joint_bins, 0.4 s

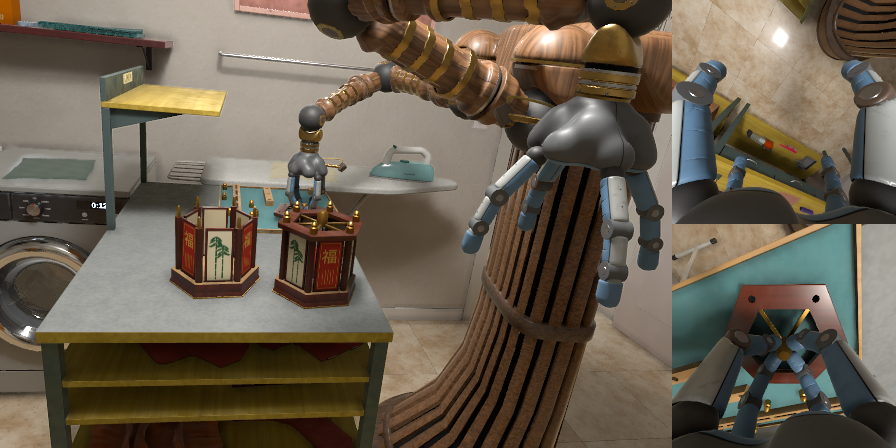R joints 70 93 -109 126 81 -73 20, 525 -343 49, 0 -1 -100, 80 60 0, 17, tips 0 -18 177, 19 0 176, 0 18 176, -18 1 177. L joints 10 110 76 126 -114 -90 -49, 202 654 341, 0 0 -100, 0 -100 0, 195, tips 0 110 179, 110 0 179, 0 -110 179, -110 0 179. Torso joints 332. Base. Camera 511 1218 544, -6 -94 -33, -99 2 10

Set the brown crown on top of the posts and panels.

121 142 150 131 152 118 148 2 128 133 124 121 128 122 128 120 122 135 128 121 128 129 126 127 126 127 129 255 128 128 128 128 128 128 128 128 128 128 128 128 123 128 128 128
